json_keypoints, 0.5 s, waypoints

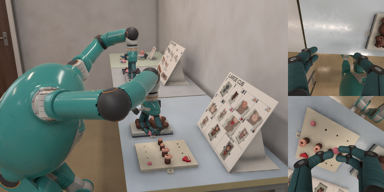R 446 -178 89, 1 0 -100, -57 82 0, 6, tips 0 -14 130, 12 13 131, -12 6 130. L 385 293 195, 1 0 -100, 9 -100 0, 94, tips 0 56 146, 12 -55 147, -12 -55 147. Base. Camera 371 -1196 596, 4 95 -32, 100 -5 -2
{"right": {"points": [444.6, -178.8, 209.0, 453.2, -189.2, 89.0, 438.1, -167.7, 89.0], "thumb": [0.0, -13.8, 129.5], "index": [11.5, 12.8, 131.5], "middle": [-11.5, 6.4, 129.8]}, "left": {"points": [384.7, 292.5, 314.6, 390.6, 235.9, 194.6, 380.1, 349.4, 194.6], "thumb": [0.0, 56.0, 145.5], "index": [11.5, -55.1, 147.0], "middle": [-11.5, -55.1, 147.1]}, "base": [0.0, 0.0, 0.000]}

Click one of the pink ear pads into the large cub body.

{"right": {"points": [500.0, -0.4, 223.5, 506.4, -7.7, 103.5, 495.6, 9.1, 103.5], "thumb": [0.0, -11.9, 127.8], "index": [11.5, 7.8, 128.5], "middle": [-11.5, 6.4, 129.7]}, "left": {"points": [385.0, 292.7, 314.2, 390.8, 235.6, 194.3, 380.3, 349.6, 194.2], "thumb": [0.0, 56.8, 145.5], "index": [11.5, -55.5, 146.9], "middle": [-11.5, -55.0, 146.8]}, "base": [0.2, 0.2, 0.000]}
